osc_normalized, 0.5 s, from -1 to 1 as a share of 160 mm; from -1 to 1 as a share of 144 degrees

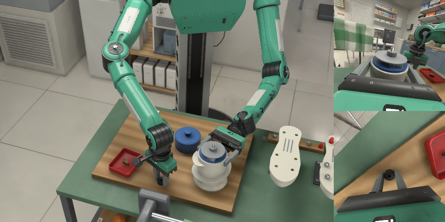R 771 -289 37, 0 1 -100, -80 -60 -1, 32. L 778 -111 142, 68 -73 0, -73 -68 0, 98. Base. Camera 1753 -402 1184, -76 10 -64, 14 99 -1

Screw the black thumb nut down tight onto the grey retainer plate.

[-0.001, 0.004, 0.062, -0.002, 0.002, 0.004, 0.65, 0.000, 0.000, 0.000, 0.000, 0.000, 0.000, -0.45, 0.000, 0.000, 0.000]
